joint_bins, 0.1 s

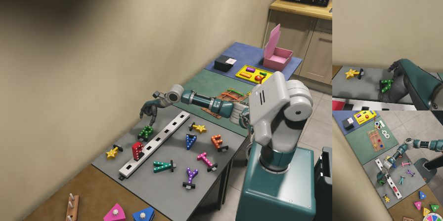R joints 29 56 -18 81 64 -53 42, 634 -389 133, 22 51 -83, 88 -48 -5, 46, tips 15 5 124, 15 89 125, 6 43 74, -10 40 66, -21 39 60. Torso joints 681. Base. Camera 125 501 1045, 31 -70 -64, -93 -38 -4

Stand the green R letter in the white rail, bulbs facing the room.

135 123 125 111 139 125 97 122 128 128 128 128 128 128 128 128 128 128 128 128 128 128 128 128 128 128 128
